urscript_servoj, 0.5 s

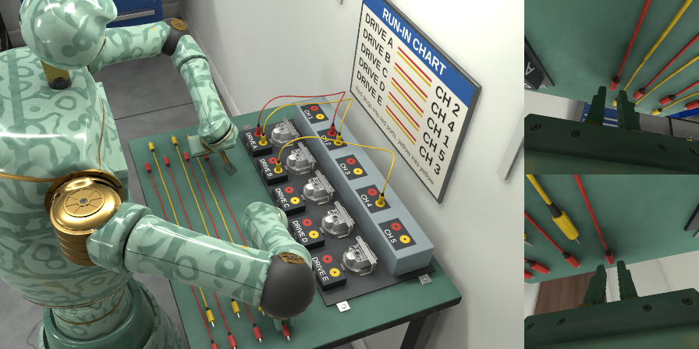R joints 98 43 -125 119 105 -118 -147, 379 -323 34, 0 -59 -80, 100 0 0, 18. L joints 85 28 -109 113 123 -141 -125, 377 220 34, -1 60 -80, -100 -1 0, 18. Torso joints 299. Base. Camera 124 -855 1052, 25 66 -71, 94 -35 0
servoj([1.7017, 0.7489, -2.1825, 2.0825, 1.8346, -2.0644, -2.5595]) # right
rq_move(213) # right
servoj([1.4765, 0.4965, -1.8951, 1.9697, 2.1388, -2.4543, -2.1785]) # left
rq_move(213) # left
set_torso([0.299])
set_base([0.000, 0.000, 0.0000])

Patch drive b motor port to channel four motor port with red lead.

servoj([1.6478, 0.7379, -2.1787, 2.0449, 1.7774, -2.0352, -2.5740]) # right
servoj([1.4164, 0.4954, -1.8836, 1.9354, 2.0694, -2.4420, -2.2050]) # left
